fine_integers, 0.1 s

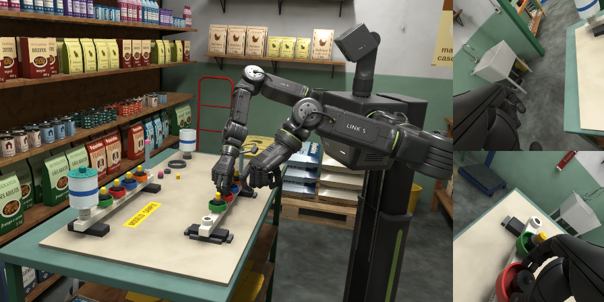R 512 1 103, -1 -1 -100, 59 81 -1, 36, tips 13 15 104, 20 63 105, 5 64 105, -8 34 54, -18 33 50. L 531 407 264, 0 -1 -100, -98 -20 1, 28, tips 13 -11 90, 13 -67 92, 5 -37 62, -9 -34 55, -18 -33 50. Base. Camera 814 1207 598, -23 -93 -28, -97 23 5
51206,66,10284,-9746,-29846,234,3598,1256,1484,10434,1971,6318,10525,513,6366,10539,-821,3413,5416,-1804,3299,4994,53079,40675,26371,24235,-19875,2,2814,1278,-1135,9034,1331,-6750,9184,517,-3668,6190,-862,-3414,5511,-1789,-3283,4988,0,0,0

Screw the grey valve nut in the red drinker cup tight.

51442,192,10394,-3333,-31281,73,3554,1215,1510,10410,1972,6282,10523,510,6350,10472,-821,3413,5516,-1781,3307,5011,53100,40649,26389,24243,-19882,-15,2866,1216,-1129,9020,1327,-6764,9187,518,-3669,6201,-869,-3423,5470,-1755,-3283,4918,-4,2,1
